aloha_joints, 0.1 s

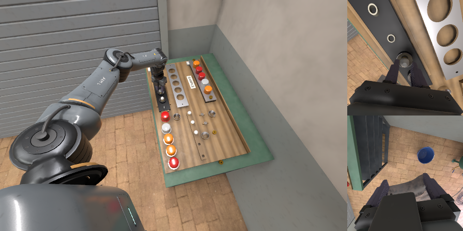R joints -36 132 16 130 -49 9 153, 362 -337 267, 0 0 -100, 0 -100 0, 94. L joints 75 55 -113 41 -58 19 -68, 479 635 79, 0 0 -100, 47 -88 0, 33. Torso joints 597. Base. Head 55 61. Camera 197 54 832, 27 40 -88, 82 -57 0
[1.306, 0.954, -1.971, 0.719, -1.019, 0.337, -1.182, 0.35, -0.621, 2.296, 0.286, 2.273, -0.860, 0.163, 2.668, 1.00, 0.597, 0.000, 0.000, 0.000, 0.968, 1.065]

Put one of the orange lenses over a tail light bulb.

[1.371, 1.092, -1.908, 1.016, -1.075, 0.182, -1.091, 0.77, -0.619, 2.295, 0.284, 2.274, -0.862, 0.163, 2.667, 1.00, 0.597, 0.000, 0.000, 0.000, 0.968, 1.065]
